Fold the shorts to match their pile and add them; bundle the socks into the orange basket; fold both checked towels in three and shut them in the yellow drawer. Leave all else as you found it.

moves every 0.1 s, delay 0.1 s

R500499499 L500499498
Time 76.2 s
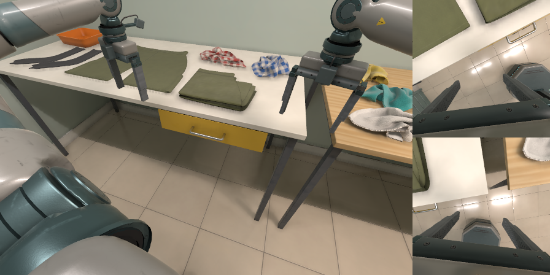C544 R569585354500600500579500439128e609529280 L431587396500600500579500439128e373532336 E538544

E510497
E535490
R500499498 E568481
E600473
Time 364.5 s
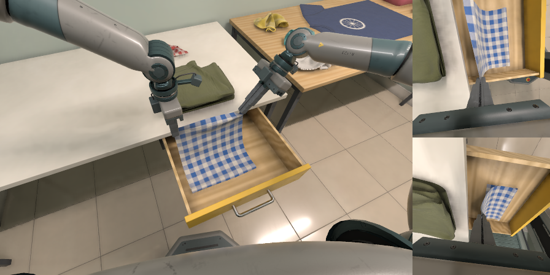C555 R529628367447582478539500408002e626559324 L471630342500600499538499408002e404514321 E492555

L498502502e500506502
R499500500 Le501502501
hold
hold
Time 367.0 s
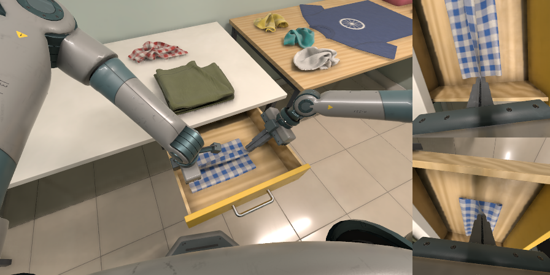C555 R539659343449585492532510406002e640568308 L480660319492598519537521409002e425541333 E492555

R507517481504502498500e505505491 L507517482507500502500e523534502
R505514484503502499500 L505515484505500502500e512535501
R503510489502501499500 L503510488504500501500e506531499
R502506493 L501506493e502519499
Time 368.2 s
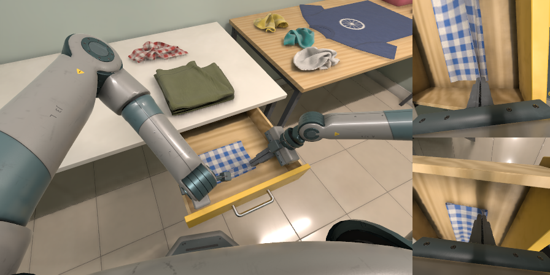C555 R543668332454589499531515406002e644570302 L485669309487595529536532412002e437560334 E492555

R505501489501500496500 L503502489e504515498
L502501492501500500500e501512499
Le501507499
hold
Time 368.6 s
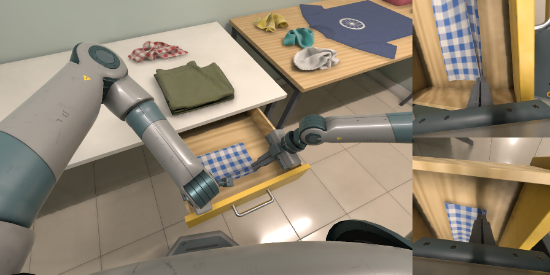C555 R545668330456590500531515406002e645570301 L486669306487595530536532413002e438563333 E492555

hold
hold
R499495501499500500500 L498495501499500500500
R498490502498499500500 L497490503497500499500
R497483506497499501500 L496483507495500498500
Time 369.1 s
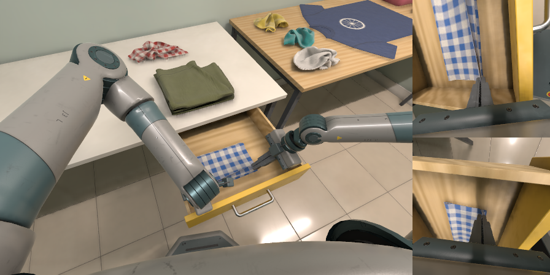C555 R545668330456590499532514406002e644570301 L486669306487595530536532413002e438563333 E492555

R496478509496498502500 L494479509493500497500
R494474512495498503500 L493475513492500497500
R493472515495498503500 L492473515492500497500
R492472517495498502500 L492472518492500497500
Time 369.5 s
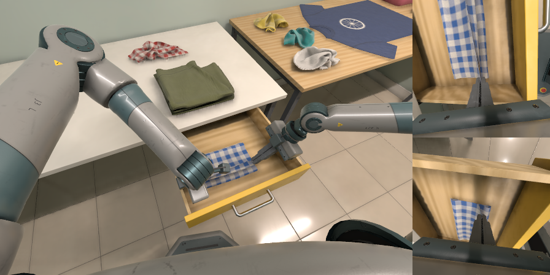C555 R543659334453588492534510406002e644567303 L484660311491597520537522410002e426552333 E492555

R492472520496498502500 L491472520493500497500
R491473521496499502500 L491473521493500497500
R490473522496499503500 L490474522493500497500
R490474522496499503500e489491517 L490474522494500497500e471472491
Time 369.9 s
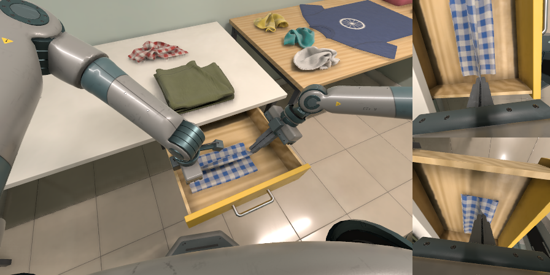C555 R540651340452587488535506406002e642565306 L481652317494599513538514408002e417543332 E492555

R490473523497498503500e489491517 L489473522494500497500e474473490
R490472522497498502500 L490472522495500498500
R490471522497498501500 L490472522496500498500
R489472522497499501500 L490473522496500498500
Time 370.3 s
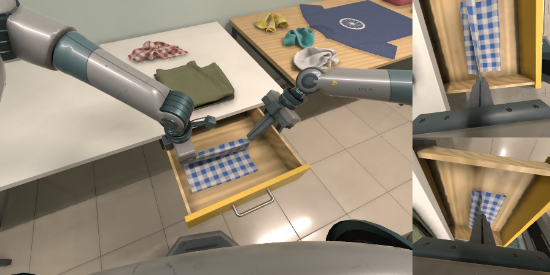C555 R537641349449584482537503407002e637561313 L478642326498600505538506408002e406532327 E492555

R489474524497499501500 L489474523496500498500
R488478525497499501500 L488478524496500499500
R488483526498499501500 L488483526497500499500
R488488526 L488489527
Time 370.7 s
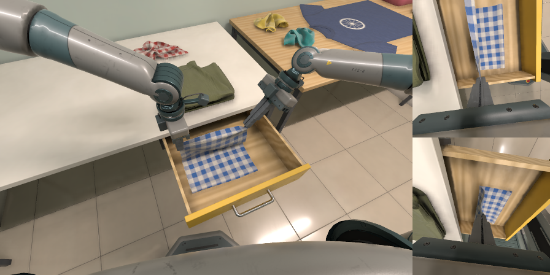C555 R533633358448583478538500408002e632560319 L474634335499600501538501407002e399528324 E492555

R489492526 L488492526
R490495522 L489495522
R492496517 L491497516
R495498509 L495499509
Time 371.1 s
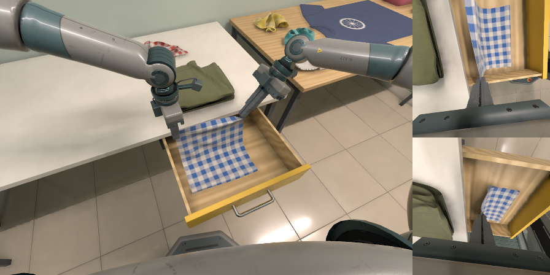C555 R530631366448582478539500408002e627560324 L471632343500600500538500407002e396528323 E492555

hold
L499499500
hold
hold
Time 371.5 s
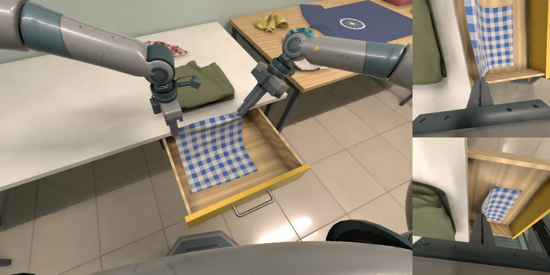C555 R529631367448582478538500408002e626560325 L470632344500600500538500407002e396528323 E492555

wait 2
R500503499 L499504498e504502502
R500508498 L500509498
R500515497500500501500 L500516496
R501520495 L501520494500499500500
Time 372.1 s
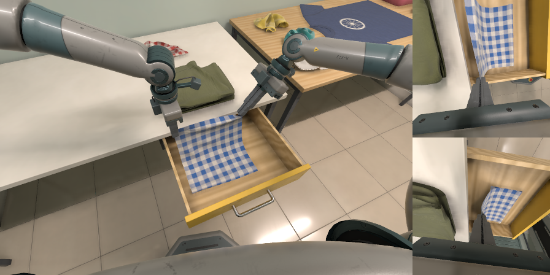C555 R529633367448582478538500408002e626562325 L470634344500600500538500407002e397530323 E492555

R502522492501501500500e502509497 L503523491502499500500
R504522488502502499500e506506494 L504523487504500501500
R506521483503502499500e510505490 L506522482505500502500
R508520478504502499500e513505487 L507519479506500502500
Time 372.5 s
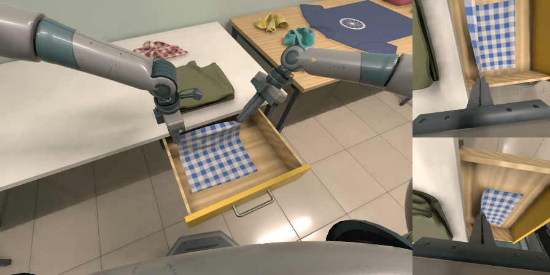C555 R530640365447582479538501407002e627564323 L471641341499600502538502408002e398533324 E492555

R509519476504502499500 L509519476505500502500
R510518474504502499500 L510519474505500502500
R510518473503502499500 L510518473505500502500
R510518474504502499500 L509518473506500502500e523514509
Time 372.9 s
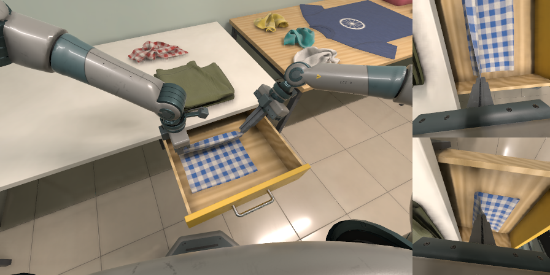C555 R534648357447584485535505407002e634565316 L475649333496600509538510408002e406538328 E492555

R510519474505502498500 L508519474507500503500
R509519476506503498500 L508519476508500503500
R509519477506503498500 L508519477508500504500
R509519477506503497500 L508518478508500504500
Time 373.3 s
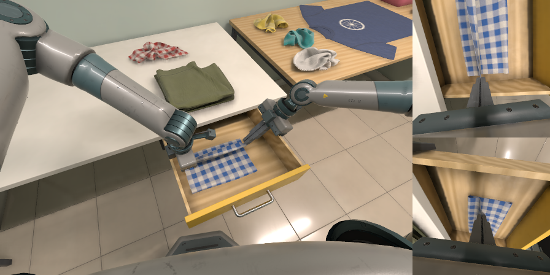C555 R537656348449585491532510406002e639567310 L478657325493598518538519409002e415546331 E492555

R509518477507503497500 L508518478509500504500
R509518477507503497500 L508518477509500504500
R508517478507503498500 L508516479509500503500
R507515480506502498500 L507515480508500503500
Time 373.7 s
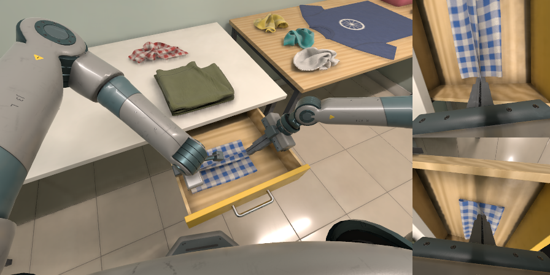C555 R540663341451587500530517406002e643569304 L481664317488595528537530412002e427556333 E492555

R506512483505502498500 L505512484506500502500e527519501
R504508487 L504509488504500502500e523514500
R502504493502501499500 L502504493503500501500
R501501496
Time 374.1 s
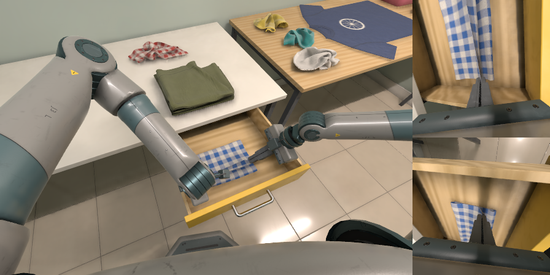C555 R542666336452588506528521406002e644570301 L483667313486593534536536414002e434560333 E492555

hold
hold
hold
R500499500500500500513 L499500499500500500513
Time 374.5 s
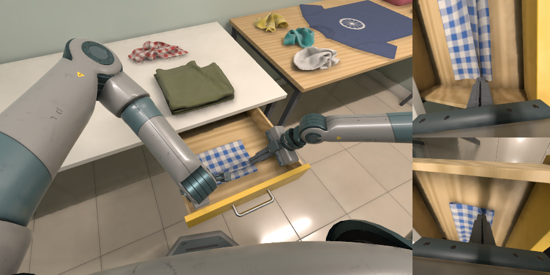C555 R542666335453588506528522406002e645571301 L483667312486593535536538415002e436561333 E492555

Re498498503
hold
hold
R500499497500500499505 L500499497499500500504
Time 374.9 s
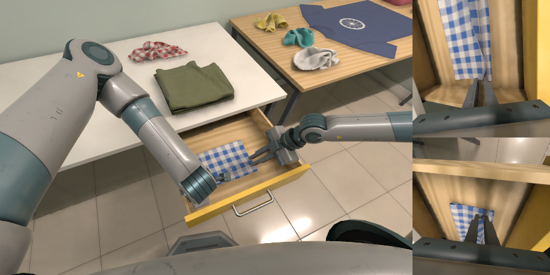C555 R542666335453588506528521406015e645570301 L483667312486593535536538415015e436561333 E492555

R502500493499499497500 L502499493497500499500
R504500490498498496504 L503500489496500499505
R505500488497498495500 L504500487496500499500
R505499487497498495500 L504500486496500499500
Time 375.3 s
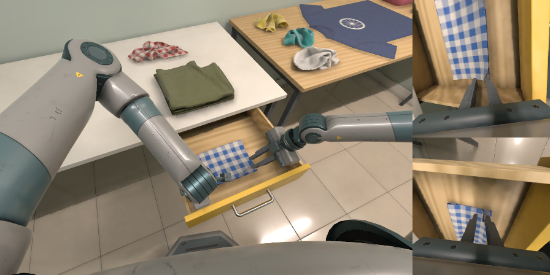C555 R544667333456590504530519406024e644570301 L484667309487594531536534413024e436562333 E492555

R505499484497498495500 L505500484495500498500
R506500483497498495500 L506500483495500498500
R507500481498499496500 L507500482495500497500
R506500482498499496503 L507499483495500497503
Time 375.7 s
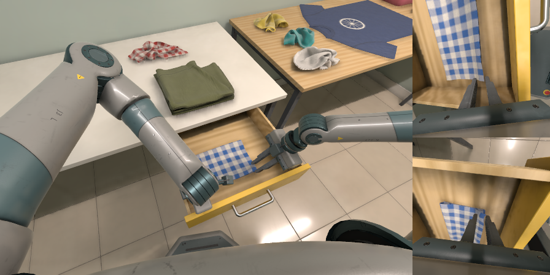C555 R546667328460592500533514407024e644569301 L486667305488596527537529412024e436563333 E492555

R505499484498499496500 L506499484494500498500
R504497488498498495500 L504496487494500498500
R502492491498498495500 L502492491494500498500
R501486493498498495503 L502485494495500497503
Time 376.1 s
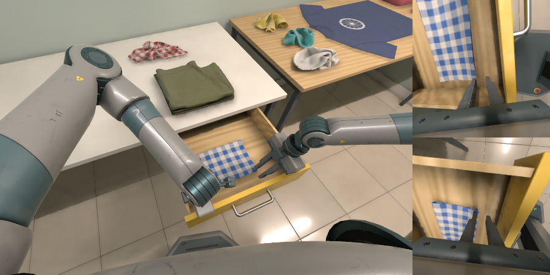C555 R548667323465594497535510407027e645569301 L488667300491598520537522410027e435564333 E492555

R501479495497499494500e496489510 L501479495495500498500e489479502
R501473497498499494500e496486510 L500474496495500498500e489475501
R500470499499499494500 L500471497496500498500e489473501
R500468500499499494503 L499468499496500498503e487471500
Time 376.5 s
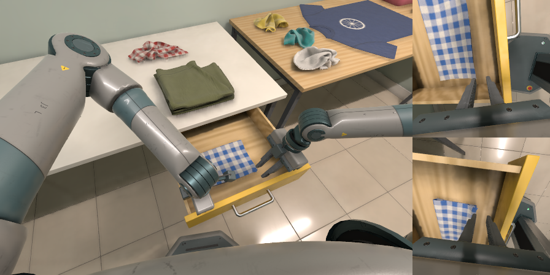C555 R548658322472596494537505407030e644565304 L489658298494599514538515409030e430556334 E492555

R499465501500499494500 L498465499
R499461502500499495500 L497461501497500499500
R498457503500499495500 L496457501496500499500
R498453504500500495503 L496453503496500499503
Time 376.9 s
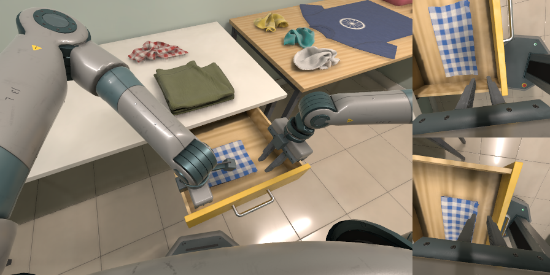C555 R548647323478597494538503407033e643561306 L488647298495599510538511408033e427548333 E492555

R497450505500500494500e492474514 L496450504496500498500
R498457505500500495500 L496457503
R498473503 L497473502
hold
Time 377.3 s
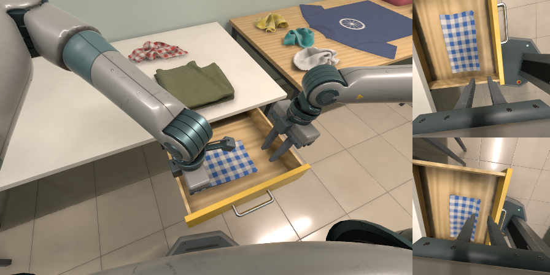C555 R548631325484599494538501407036e641552310 L487631300497600506538507408036e419532331 E492555

hold
hold
L499500499
hold
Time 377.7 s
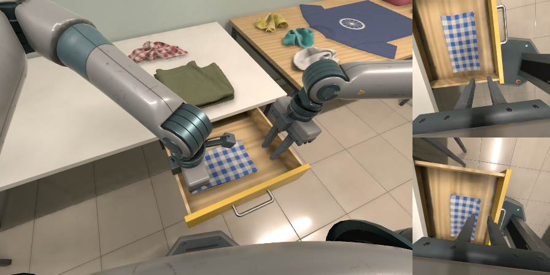C555 R548631325484599494538501407036e640552310 L487631300497600506538507408036e418531330 E492555

hold
L498500499
R499500499
hold
hold
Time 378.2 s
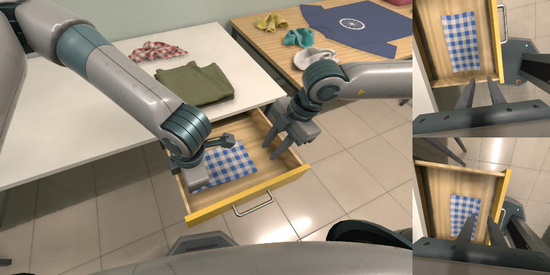C555 R548631325484599494538501408036e640552310 L487631300497600506538507408036e418532330 E492555

R499499499
hold
R499498499
R499495499 L500496499
R499489499e499491502 L500490499e500490500
R499482499e499483502 L499482499e500481500
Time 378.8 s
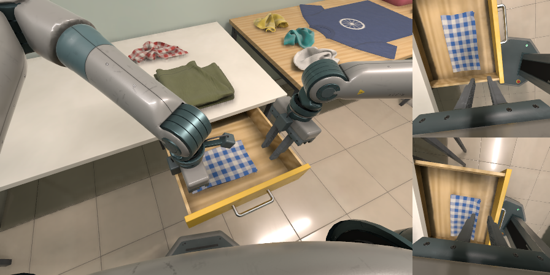C555 R548630325484599494538501408036e640552310 L487630300497600506538507408036e418531330 E492555

R499474499e499474502 L499475499e500474500
R499469499e499472501 L499469498e499470499
R499467499e500472501 L499467498e498470499
R500469499e500473501 L499469499e498471499
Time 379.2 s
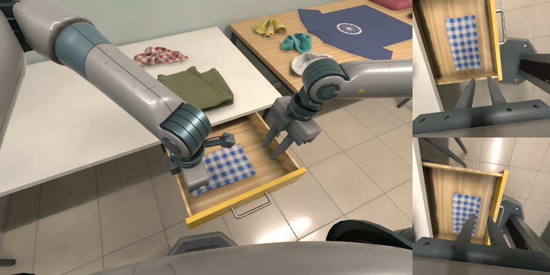C555 R548630325484599494538501408036e640553310 L487630300497600506538507408036e419532330 E492555

R500471499e499473501 L499472499e498474500
R499471499e499473501 L500472499e499474500
R499472499e499474501 L500472499e499474500
R499473499e499474501 L499473499e499474500
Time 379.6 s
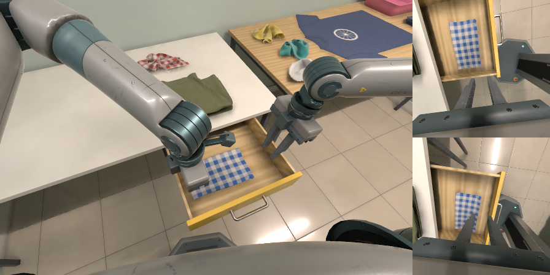C555 R548629325484599494538501407036e640552310 L487629300497600506538507408036e418531330 E492555

R499473499e499474501 L499473499e499474500
R499473499e499473501 L499474499e499474500
R499472499e499474501 L499473499e499474500
R499472499e499474501 L499473499e499474500
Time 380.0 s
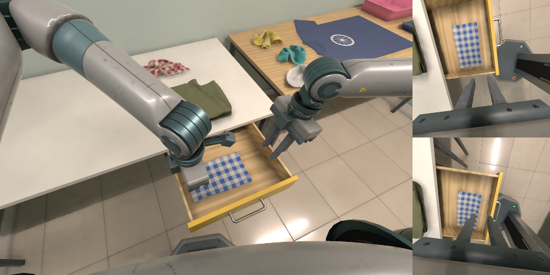C555 R548629325484599494538501407036e640551310 L487629300497600506538507408036e418530330 E492555

R499474499e499474501 L499474498e499476500
R500480499e499477501 L499480498e500481501
R499487499 L499488498e500488501
hold
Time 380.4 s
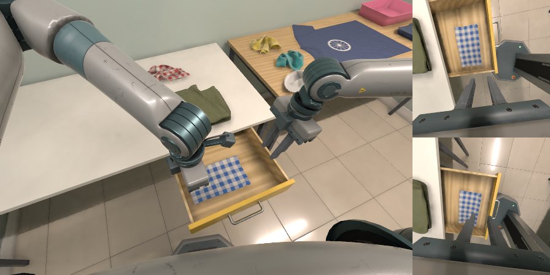C555 R548630325484599494538501408036e640552310 L487630300497600506538507408036e419531330 E492555

R499498498
hold
hold
hold
B502502500
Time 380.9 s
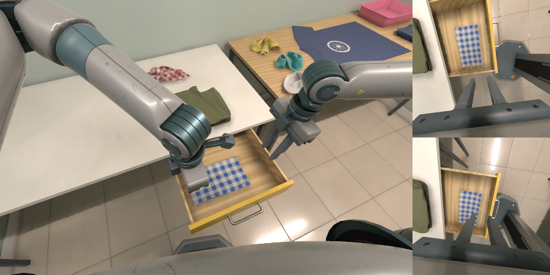C555 R548630325484599494538501408036e640552310 L487631300497600506538507408036e419531330 E492555

B507506500
L499499500 B514511499
B520516499
B527521499
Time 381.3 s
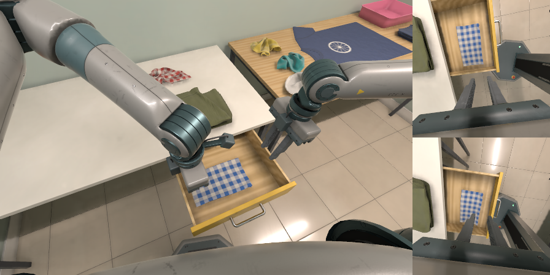C555 R547630325484598494538501408036e639552312 L486631301497600506538507408036e417531331 E492555

B533527499
B539531498
B543535497
B547538497
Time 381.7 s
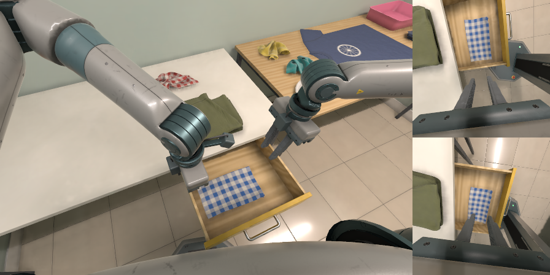C555 R547630325484599494538501408036e639552311 L486631300497600506538507408036e418531331 E492555

B550541498
B553543498
B556544497
B557545497
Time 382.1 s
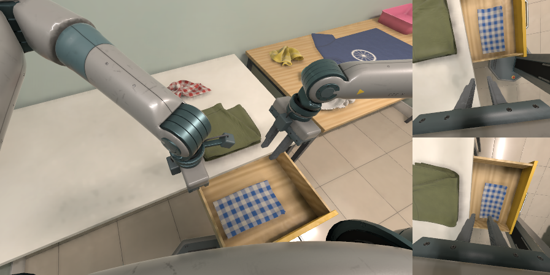C555 R547630325484599494538501408036e642552308 L486631300497600506538507408036e421531328 E492555

B557545497
B556545497
B554544497
B551542498
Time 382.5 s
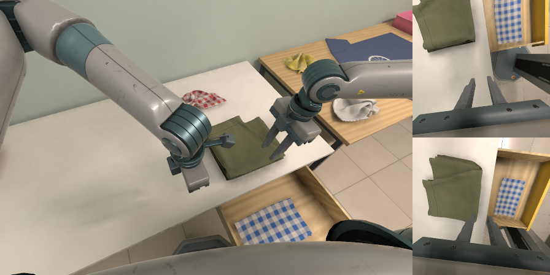C555 R548630325484599494538501408036e640552310 L487631300497600506538507408036e419531330 E492555

B549539498
B545536498
B541533498
B535529498
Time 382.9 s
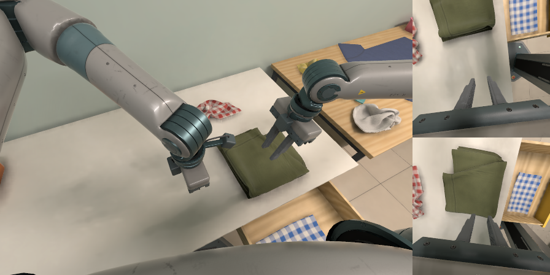C555 R548630324484599494538501407036e641552309 L487631300497600506538507408036e419531330 E492555

B529524498
B523519499
R501499498500500500500 B517513500
B510508500
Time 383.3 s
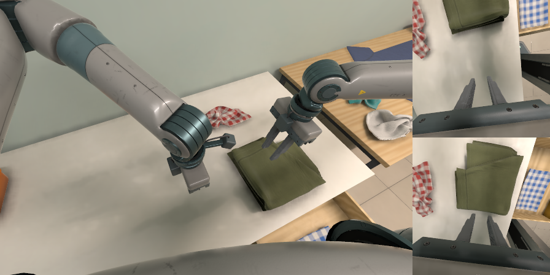C555 R548630324484599494538500408036e641552309 L487631300497600506538507408036e420531330 E492555

hold
hold
hold
hold
